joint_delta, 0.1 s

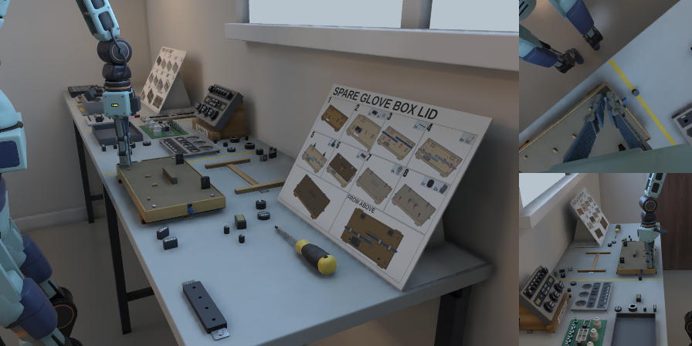R joints -1 21 8 140 -8 21 -140, 332 47 57, -1 0 -100, 40 91 0, 8. Torso joints 417. Base. Camera 143 -1171 422, 41 85 -33, 90 -44 -1

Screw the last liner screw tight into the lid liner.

R460497448503574494689499 B500500500
